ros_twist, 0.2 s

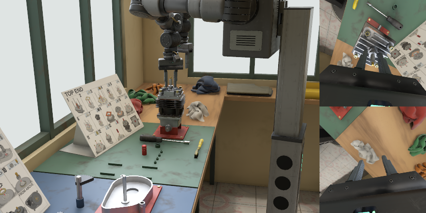R 489 -311 1082, 0 0 -100, 98 -20 0, 52. L 426 -14 1046, 0 0 -100, 87 49 0, 30. Base. Camera -250 1547 1435, 41 -87 -28, -91 -42 -1

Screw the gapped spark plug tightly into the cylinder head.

right_twist: {linear: {x: 0.000, y: 0.000, z: 0.000}, angular: {x: 0.00, y: 0.00, z: 0.00}}
right_gripper: {position: 0.052}
left_twist: {linear: {x: 0.000, y: 0.000, z: 0.000}, angular: {x: 0.00, y: 0.00, z: 0.00}}
left_gripper: {position: 0.017}
cmd_vel: {linear: {x: 0.000, y: 0.000}, angular: {z: 0.00}}
